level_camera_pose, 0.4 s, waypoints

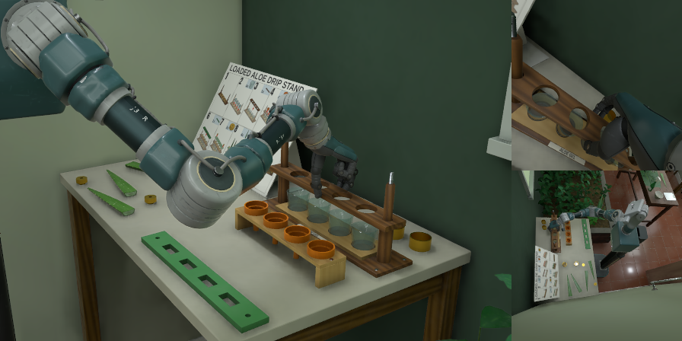R 167 491 1203, 0 100 0, 84 0 55, 50, tips 15 14 125, 23 79 125, 6 79 125, -10 43 56, -22 42 51. Base. Camera 595, 0 35 94, 100 -1 0
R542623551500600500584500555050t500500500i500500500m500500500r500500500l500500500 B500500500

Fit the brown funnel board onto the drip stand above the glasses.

R542623551500600500584500555048t501499500r500499500
